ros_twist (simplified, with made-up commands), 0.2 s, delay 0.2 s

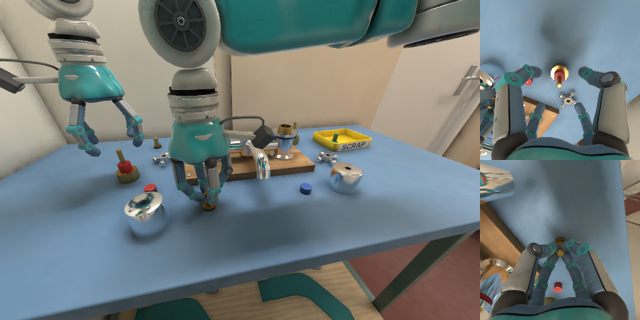R 378 -6 34, 0 -1 -100, -32 95 -1, 9, tips 0 -11 124, 12 0 124, 0 12 124, -11 0 124. L 501 165 93, -1 1 -100, 28 96 1, 76, tips 0 45 123, 44 0 123, 0 -45 123, -45 0 123. Base. Camera 166 -18 214, 85 -17 -50, -20 -98 0

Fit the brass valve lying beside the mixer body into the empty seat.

right_twist: {linear: {x: 0.017, y: -0.015, z: 0.125}, angular: {x: 0.00, y: 0.00, z: 0.00}}
right_gripper: {position: 0.000}
right_thumb: {thumb_x: 0.000, thumb_y: 0.032, thumb_z: -0.034}
right_index: {index_x: -0.038, index_y: 0.000, index_z: -0.059}
right_middle: {middle_x: 0.000, middle_y: -0.039, middle_z: -0.059}
right_ring: {ring_x: 0.033, ring_y: 0.000, ring_z: -0.059}
left_twist: {linear: {x: 0.000, y: 0.000, z: 0.000}, angular: {x: 0.00, y: 0.00, z: 0.00}}
left_gripper: {position: 0.076}
left_thumb: {thumb_x: 0.000, thumb_y: 0.000, thumb_z: 0.000}
left_index: {index_x: 0.000, index_y: 0.000, index_z: 0.000}
left_middle: {middle_x: 0.000, middle_y: 0.000, middle_z: 0.000}
left_ring: {ring_x: 0.000, ring_y: 0.000, ring_z: 0.000}
cmd_vel: {linear: {x: 0.000, y: 0.000}, angular: {z: 0.00}}
